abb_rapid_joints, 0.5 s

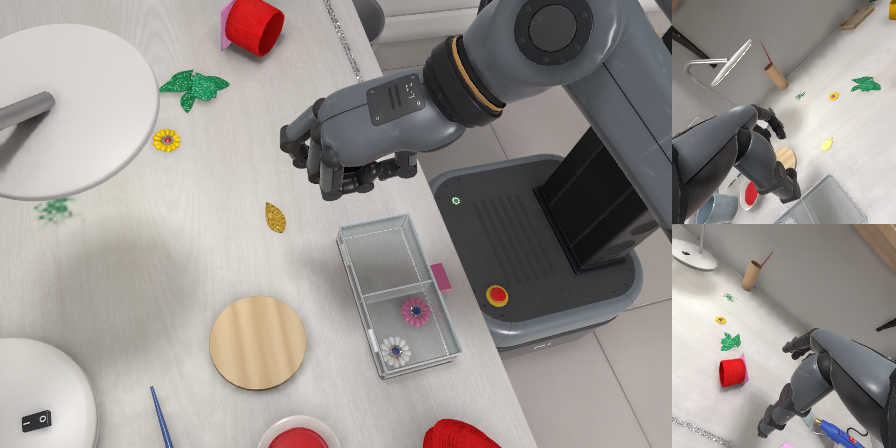R joints 42 70 -23 126 60 -90 53, 559 -233 968, 0 0 -100, 100 0 0, 96, tips 17 -13 122, 29 106 124, 6 107 125, -18 107 121. L joints 44 55 -30 119 50 -88 46, 593 170 920, 0 0 -100, -99 15 0, 27, tips 17 -16 114, 27 -75 110, 6 -44 74, -13 -40 66. Torso joints 508. Camera 740 433 1355, -24 -43 -87, -95 28 13
T_ROB_R: MoveAbsJ [42.0,70.3,-22.8,126.4,60.5,-89.8,53.3], vmax, fine, tool0;
T_ROB_R: g_MoveTo 96.0;
T_ROB_R: Set_thumb [16.8,-12.7,121.9];
T_ROB_R: Set_index [29.1,105.9,123.5];
T_ROB_R: Set_middle [5.6,107.0,124.6];
T_ROB_R: Set_ring [-18.0,106.8,121.1];
T_ROB_L: MoveAbsJ [44.2,54.8,-30.1,119.2,49.9,-88.5,45.7], vmax, fine, tool0;
T_ROB_L: g_MoveTo 27.2;
T_ROB_L: Set_thumb [17.3,-15.5,113.6];
T_ROB_L: Set_index [26.5,-74.9,109.6];
T_ROB_L: Set_middle [5.6,-43.7,74.2];
T_ROB_L: Set_ring [-13.1,-40.1,65.9];
Set_torso [507.8];

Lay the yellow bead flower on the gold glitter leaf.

T_ROB_R: MoveAbsJ [42.0,70.3,-22.7,126.3,60.5,-89.7,53.2], vmax, fine, tool0;
T_ROB_L: MoveAbsJ [50.5,41.3,-43.3,104.2,41.2,-79.1,43.1], vmax, fine, tool0;
T_ROB_L: g_MoveTo 28.8;
T_ROB_L: Set_thumb [17.4,-15.0,107.6];
T_ROB_L: Set_index [26.6,-78.0,108.6];
T_ROB_L: Set_middle [5.6,-43.7,74.7];
T_ROB_L: Set_ring [-13.1,-40.4,67.3];
